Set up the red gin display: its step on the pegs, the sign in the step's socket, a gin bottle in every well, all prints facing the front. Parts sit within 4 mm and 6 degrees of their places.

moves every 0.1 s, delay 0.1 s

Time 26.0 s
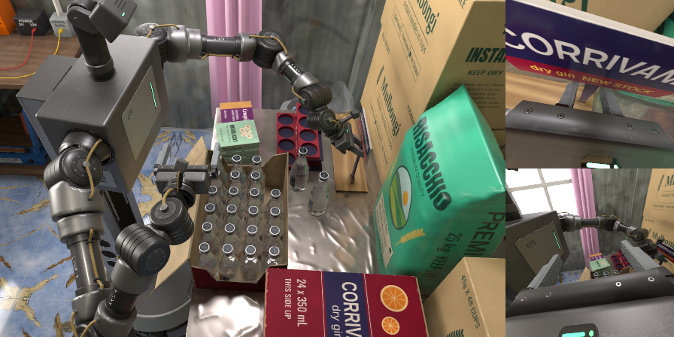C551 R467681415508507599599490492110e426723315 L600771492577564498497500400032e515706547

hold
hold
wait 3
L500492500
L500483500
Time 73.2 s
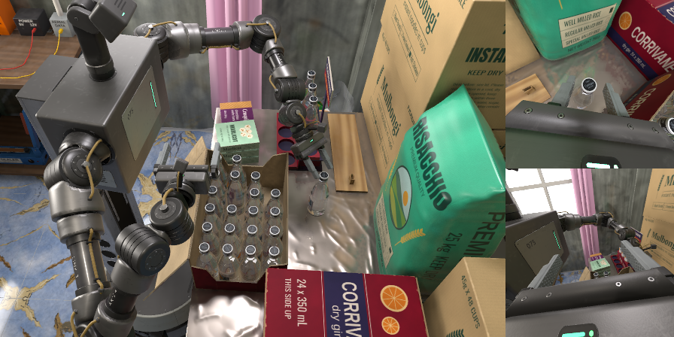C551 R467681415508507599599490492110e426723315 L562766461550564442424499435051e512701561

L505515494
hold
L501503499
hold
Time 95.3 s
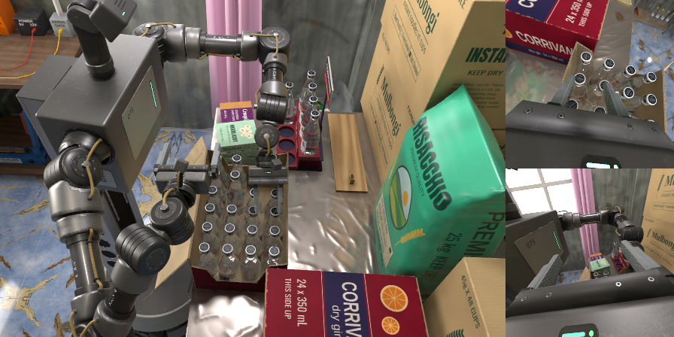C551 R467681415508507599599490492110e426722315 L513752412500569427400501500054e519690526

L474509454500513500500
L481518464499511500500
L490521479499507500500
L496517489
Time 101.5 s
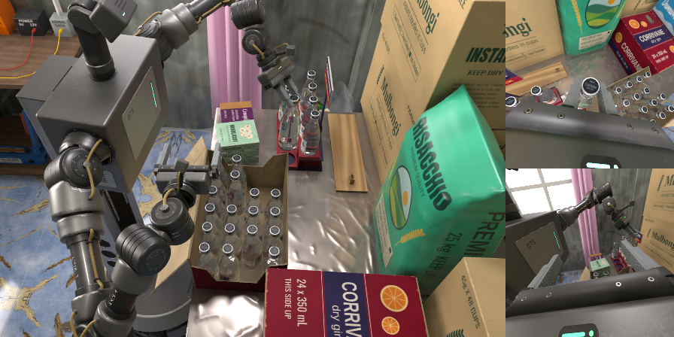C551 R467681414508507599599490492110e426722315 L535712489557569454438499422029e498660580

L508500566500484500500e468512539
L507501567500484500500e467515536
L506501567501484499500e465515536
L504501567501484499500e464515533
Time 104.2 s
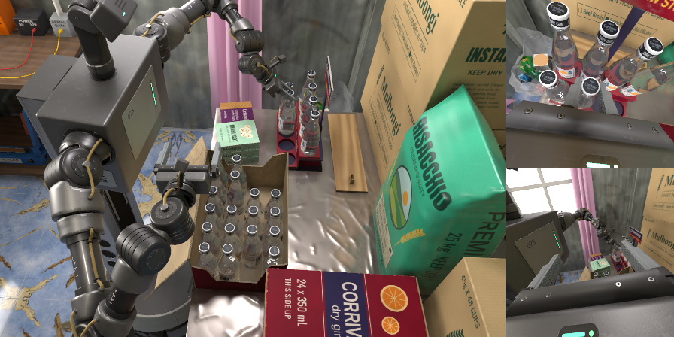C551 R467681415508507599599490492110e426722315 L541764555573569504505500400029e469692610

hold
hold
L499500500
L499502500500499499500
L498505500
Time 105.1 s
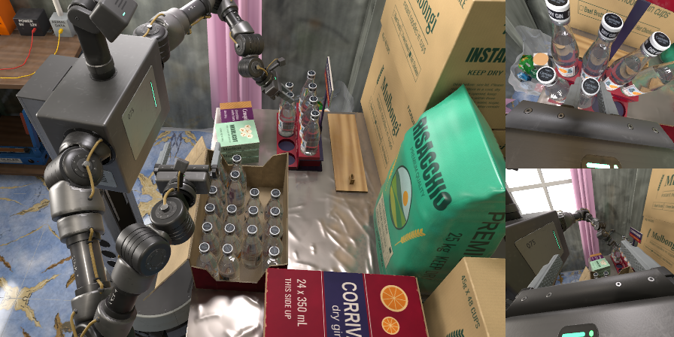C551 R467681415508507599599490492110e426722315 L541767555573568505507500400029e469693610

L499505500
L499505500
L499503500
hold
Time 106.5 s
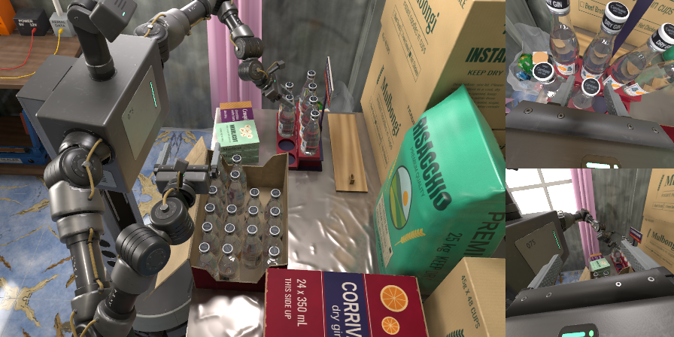C551 R467681415508507599599490492110e426722315 L541770555573568505507500400054e470695610

L500482499e502491500
L501469491500504500500e503485498
L503460481500508500500e508481497
L505465466501514500500
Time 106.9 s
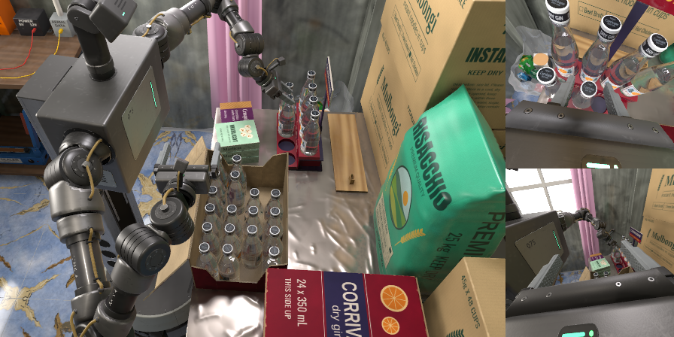C551 R467681415508507599599490492110e426722315 L541765554573568504506500400054e470692610

L507477453501518500500
L507491447501521501500
L507496446500521501500
L504498450501522500500
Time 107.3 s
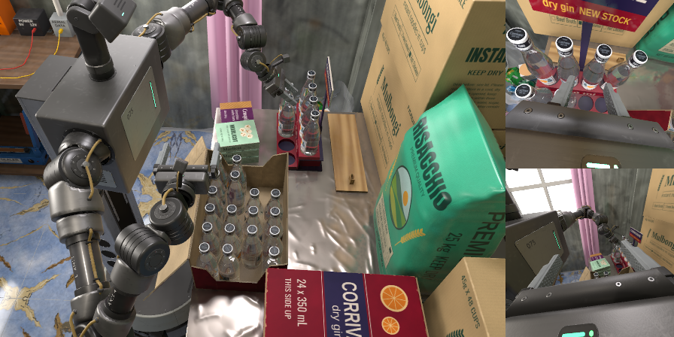C551 R467681414508507599599490492110e426722315 L543754539572568489484501401054e476688606

L501498451500522500500
L498498453500522500500e516498489
L496498454500522500500e515498488
L495498456500522500500
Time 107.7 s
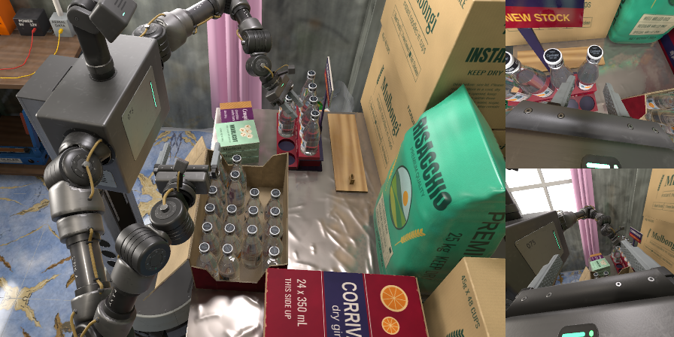C551 R467681415508507599599490492110e426722315 L544754520566569470458501409054e483688601

L494498457500522500500
L492499459500522500500
L490498460500522500500
L488498461500522500500
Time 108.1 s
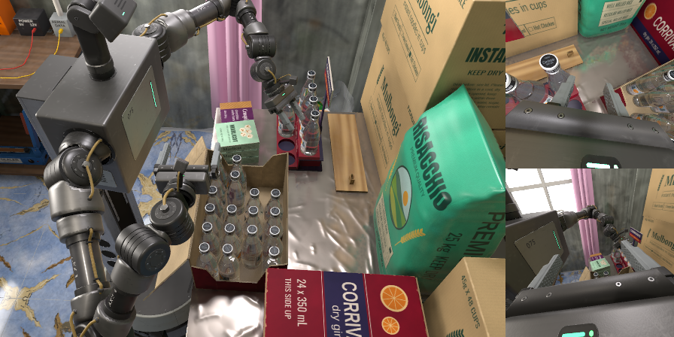C551 R467681415508507599599490492110e426722315 L542753504555569453434502425054e489688596

L487498461501522501500
L486499463501522501500e518497482
L486499464500521500500e518496481
L484499464500522500500
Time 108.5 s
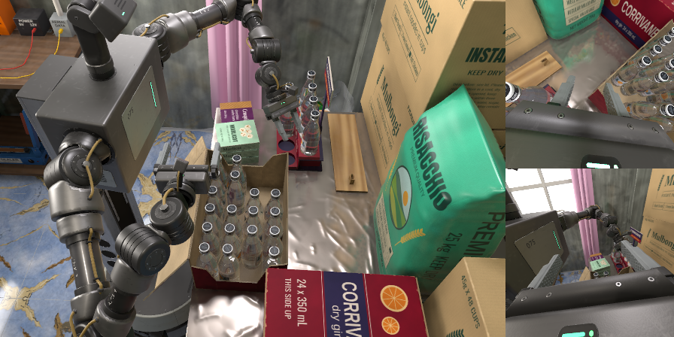C551 R467681415508507599599490492110e426722315 L537753490539570441416502446054e495688590

L482498465500522500500
L481498465500522500500
L480499466500521500500
L479499466501521501500
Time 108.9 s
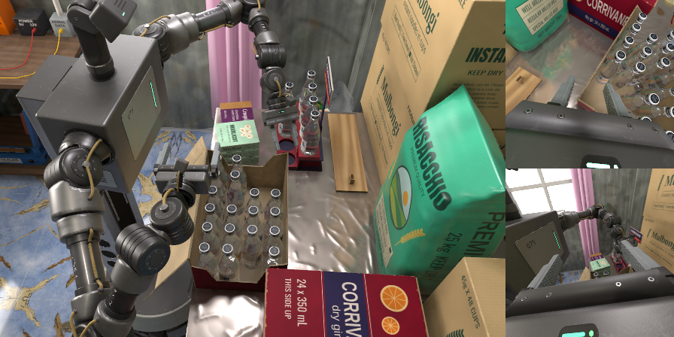C551 R467681415508507599599490492110e426722315 L531753476521570432404502472054e501687582

L478498467501522501500
L477498468501522500500
L476499468500522500500e516495468
L475499468500522500500
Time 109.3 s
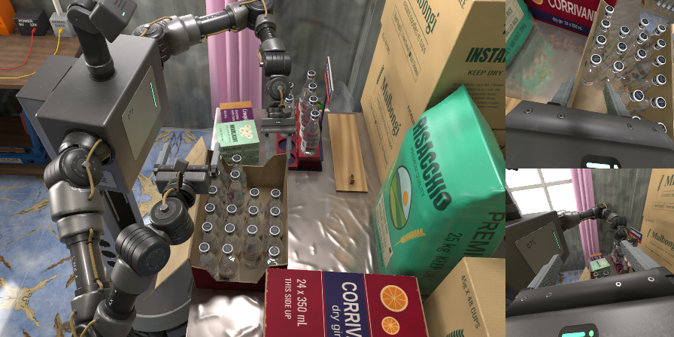C551 R467681414508507599599490492110e426722315 L522752464501571430400502500054e508687572

L474499468500521501500
L472498468501521500500
L470498468501522500500
L468498467501522500500
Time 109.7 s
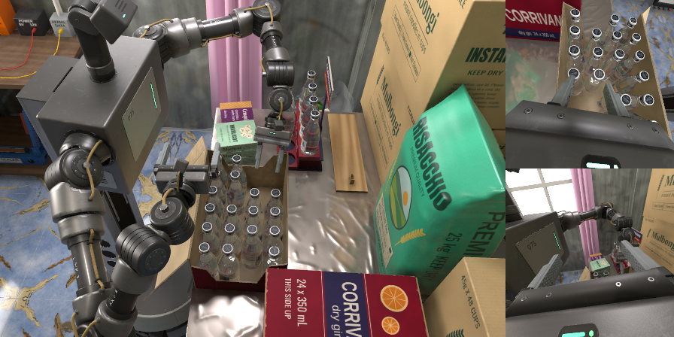C551 R467681415508507599599490492110e426723315 L513752452482571432404501527054e513685559

L467499467500522501500
L465500465500522501500
L465503464500521500500
L468511468501519500500
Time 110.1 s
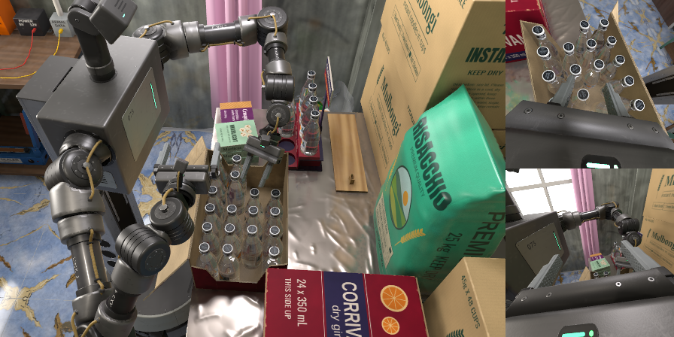C551 R467681415508507599599490492110e426723315 L500751439463572441416501554054e518684541

L474520475501516500500e503507455
L483522485500510500500e502508471
L491517493500505500500
L496509498500502500500
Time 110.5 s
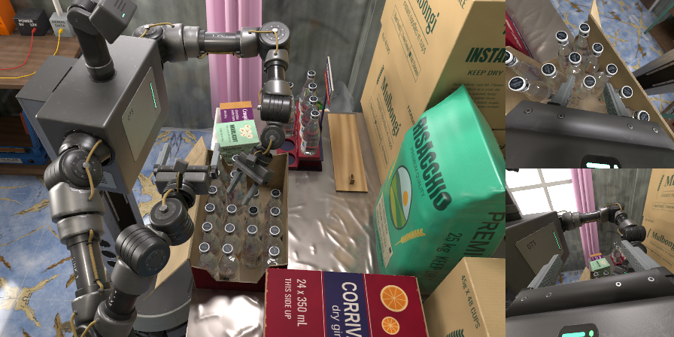C551 R467681414508507599599490492110e426722315 L490757429451572451429500571054e519686524

L499503500
hold
hold
hold
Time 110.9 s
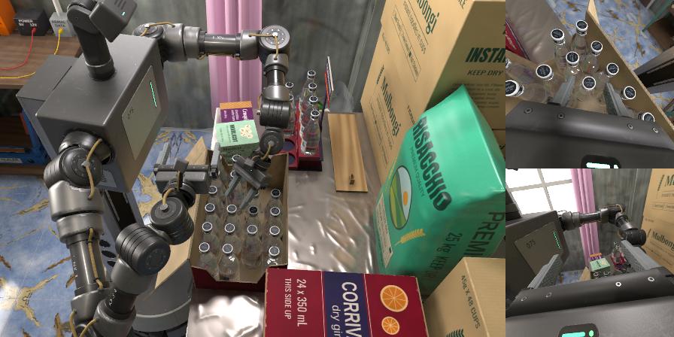C551 R467681415508507599599490492110e426722315 L489760429450572452431500572054e519687522

hold
hold
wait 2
L501501501
hold
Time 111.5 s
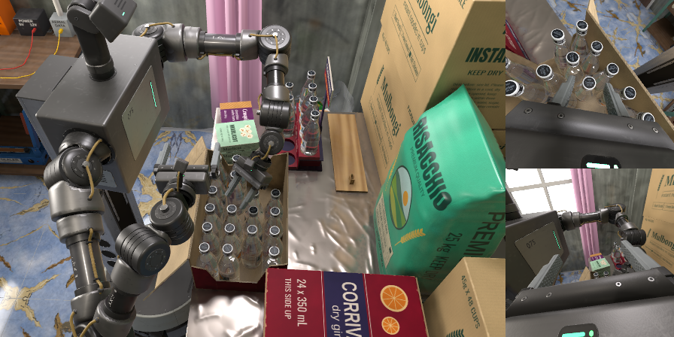C551 R467681414508507599599490492110e426722315 L489760429450572452430500572054e519687523

hold
hold
L497508499
L495516497500501500497
L492523494
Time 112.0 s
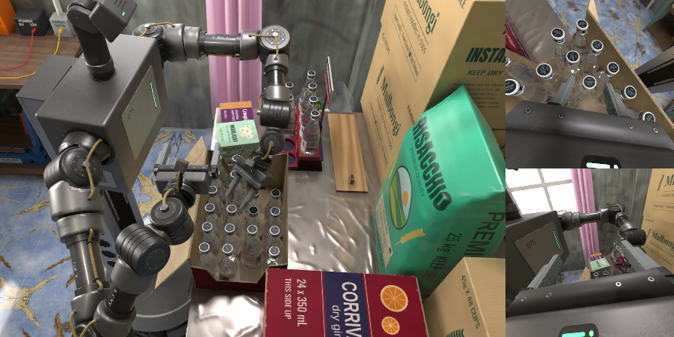C551 R467681415508507599599490492110e426722315 L489760429450572452430500572054e519687523

L492523493
L493520494499500500495
L495515496
L497508497500500500500
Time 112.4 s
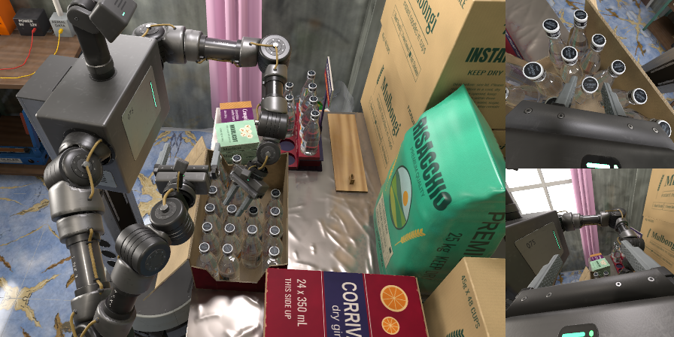C551 R467681414508507599599490492110e426722315 L486769426450572452431500573046e518693519

hold
hold
L500500500500500500460
L500500501500500500460
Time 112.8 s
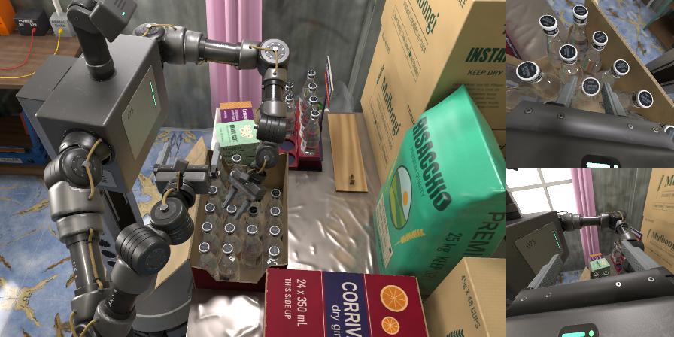C551 R467681414508507599599490492110e426722315 L486771426450572452431500573046e518695518

L500500501500500500468
hold
hold
L500500500500500500500
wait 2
L500491501
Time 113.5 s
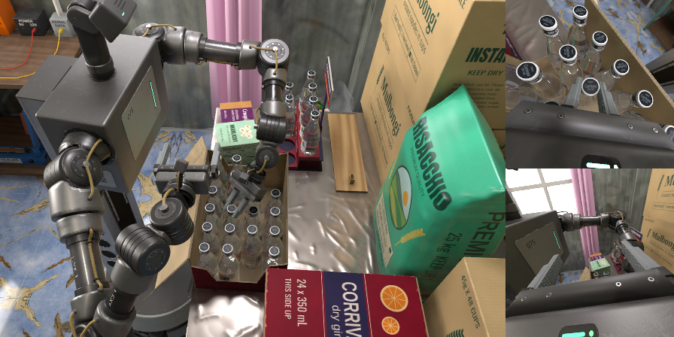C551 R467681414508507599599490492110e426722315 L486771426450572452431500573029e518695518

L501480500
L501462499500498500500
L500449499499495500500
L500438500499491500500
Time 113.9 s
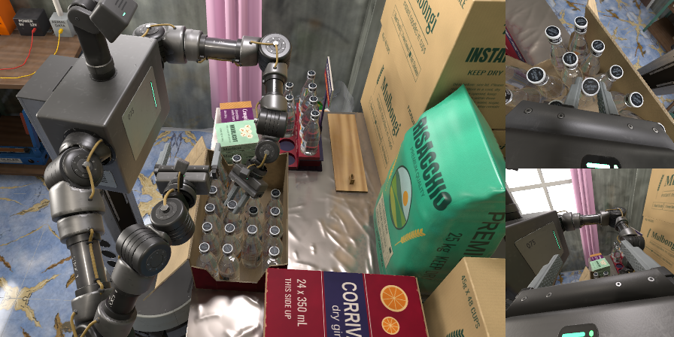C551 R467681414508507599599490492110e426722315 L486763426450572452430500571029e519691519

L501435501499487500500
L503434502500485500500
L505436505500484501500e494461522
L509437510500483501500
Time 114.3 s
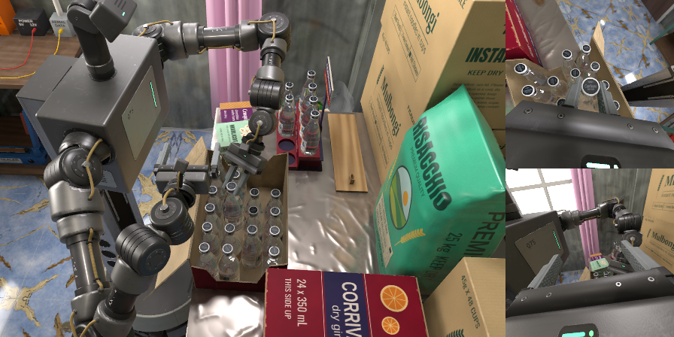C551 R467681414508507599599490492110e426722315 L487739426459572444419500559029e518679526

L513441517499482500500
L521449527499481500500
L528458536500480500500
L534473544500479500500
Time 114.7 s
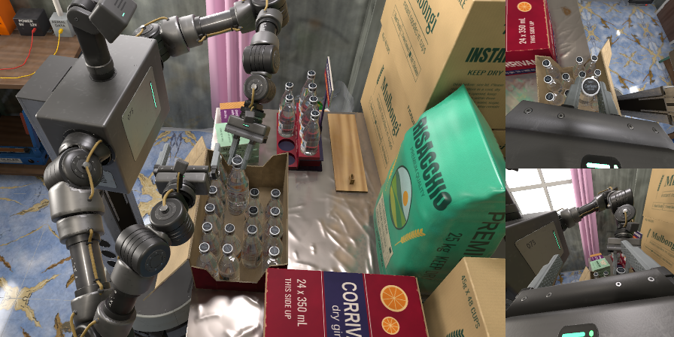C551 R467681414508507599599490492110e426722315 L493719433474572436407500538029e515665539

L537485547500479500500e483493554
L538494549500479500500e482500553
L536497549500479500500e480501550
L534499549500479500500e479503547
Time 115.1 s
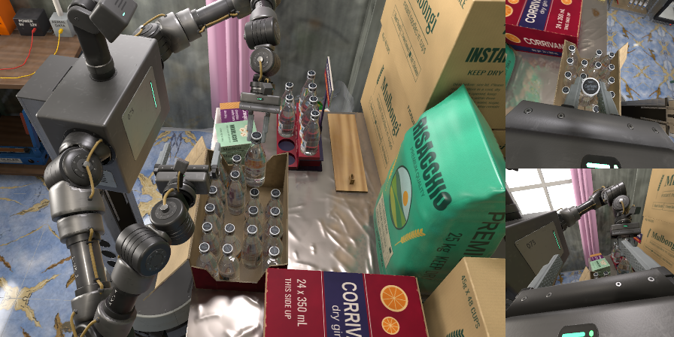C551 R467681415508507599599490492110e426722315 L507713450492572431401500511029e509662559

L532499550500479500500e477503545
L530499550500479500500e476504542
L528498551500478500500e475506539
L526499552500478500500e473505538
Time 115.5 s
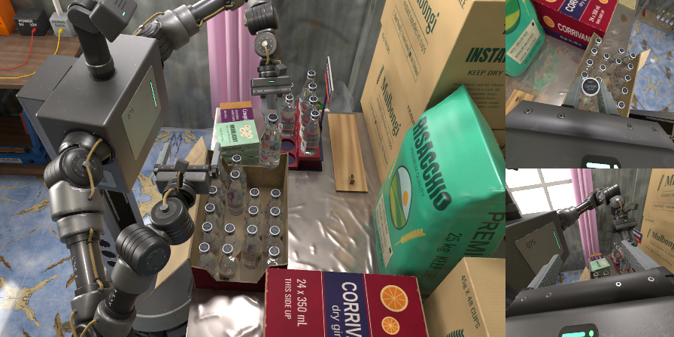C551 R467681415508507599599490492110e426722315 L519713469511572431401500484029e501663576

L524499553500479500500
L523498554500479499500
L521498555500479500500
L519498556500478500500
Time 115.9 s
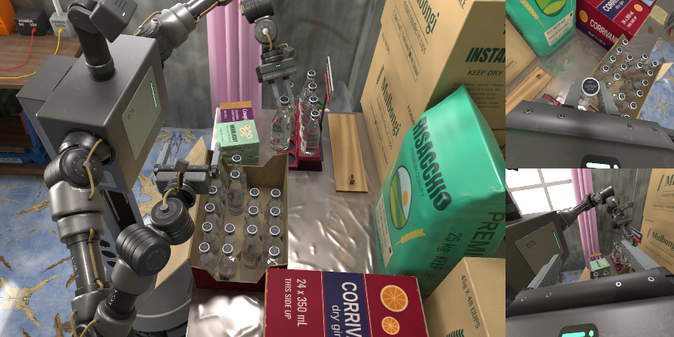C551 R467681415508507599599490492110e426722315 L528714489530572437409500458029e491666590

L518498557500478500500
L515498559501478500500e469507527
L513499560501479500500e469509525
L512505561500479500500e468513524
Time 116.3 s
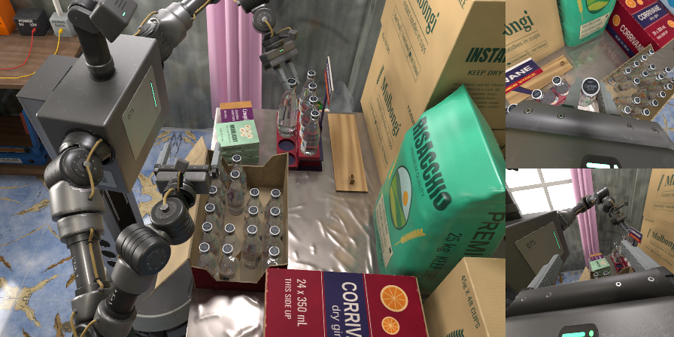C551 R467681415508507599599490492110e426722315 L535714510546572448425500434029e480670601

L511515559500479499500e471519521
L509530549500480499500e477519516
L506544537501480500500
L504555522500482500500
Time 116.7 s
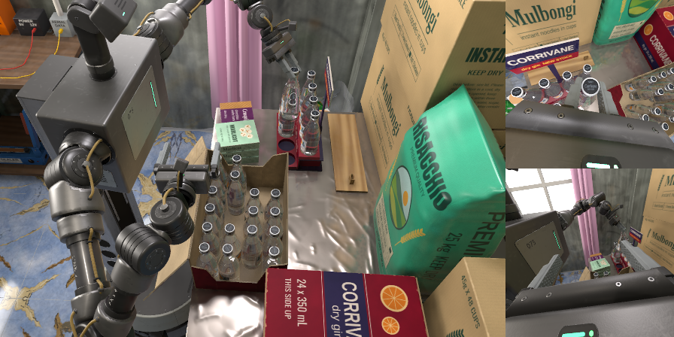C551 R467681415508507599599490492110e426722315 L539721531558572462445500416029e469676609

L502559512500483500500
L500561505500484500500
L499561502500485500500
L498557500500488500500
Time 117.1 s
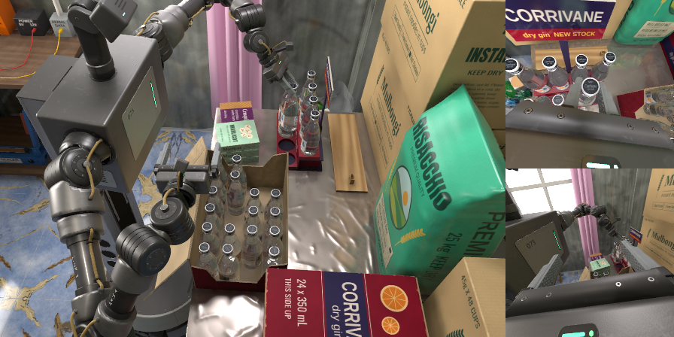C551 R467681415509507599599490492110e426722315 L540744536565572476465500406029e470683610

L498550500500491500500
L498537499500495500500e509513494
L499523499e504508497
L499510499e501502499
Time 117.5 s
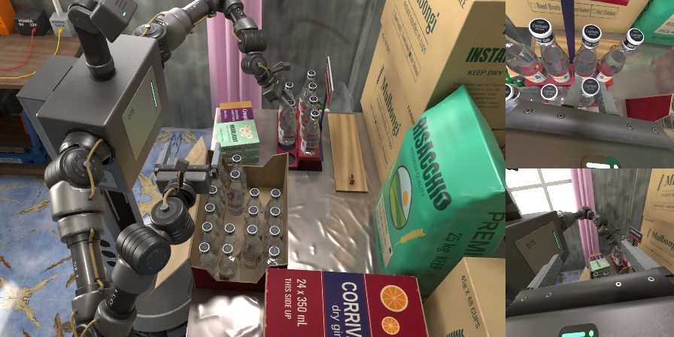C551 R467681415508507599599490492110e426722315 L540762536567572483476500403029e475690607

Le499502501
hold
hold
hold
